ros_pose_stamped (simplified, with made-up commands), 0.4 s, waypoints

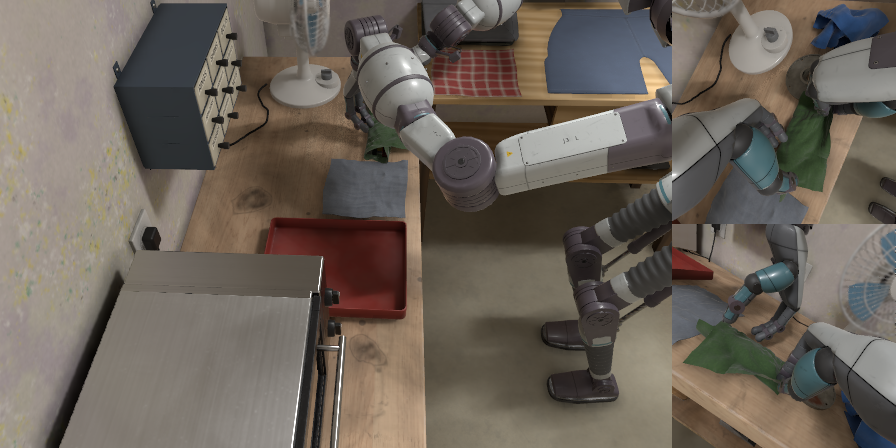R 663 -281 855, 15 16 -98, 98 13 17, 0, tips 17 49 153, 26 62 154, 6 61 155. L 702 -168 888, -44 30 -85, -70 48 53, 58, tips 21 -19 153, 30 -97 154, 6 -98 154. Base. Camera 677 1075 1855, 8 -67 -74, -100 -7 -4
right_pose: {position: {x: 0.6634, y: -0.2813, z: 0.8555}, orientation: {x: 0.650, y: 0.752, z: 0.107, w: 0.005}}
right_gripper: {position: 0.0000}
right_thumb: {thumb_x: 0.0174, thumb_y: 0.0486, thumb_z: 0.1533}
right_index: {index_x: 0.0262, index_y: 0.0616, index_z: 0.1543}
right_middle: {middle_x: 0.0063, middle_y: 0.0614, middle_z: 0.1553}
left_pose: {position: {x: 0.7018, y: -0.1680, z: 0.8878}, orientation: {x: 0.448, y: -0.851, z: -0.242, w: 0.129}}
left_gripper: {position: 0.0585}
left_thumb: {thumb_x: 0.0210, thumb_y: -0.0187, thumb_z: 0.1529}
left_index: {index_x: 0.0303, index_y: -0.0974, index_z: 0.1544}
left_middle: {middle_x: 0.0060, middle_y: -0.0979, middle_z: 0.1543}
base: {forward: 0.0000, left: 0.0000, turn_left: 0.000}

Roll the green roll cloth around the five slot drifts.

right_pose: {position: {x: 0.6632, y: -0.2813, z: 0.8556}, orientation: {x: 0.650, y: 0.752, z: 0.107, w: 0.005}}
right_thumb: {thumb_x: 0.0238, thumb_y: 0.0738, thumb_z: 0.1440}
right_index: {index_x: 0.0283, index_y: 0.0451, index_z: 0.1476}
right_middle: {middle_x: 0.0069, middle_y: 0.0526, middle_z: 0.1506}
left_pose: {position: {x: 0.6998, y: -0.1661, z: 0.8875}, orientation: {x: 0.496, y: -0.841, z: -0.176, w: 0.124}}
left_gripper: {position: 0.0860}
left_thumb: {thumb_x: 0.0209, thumb_y: -0.0045, thumb_z: 0.1529}
left_index: {index_x: 0.0303, index_y: -0.1116, index_z: 0.1544}
left_middle: {middle_x: 0.0060, middle_y: -0.1110, middle_z: 0.1543}
base: {forward: 0.0001, left: 0.0000, turn_left: 0.000}
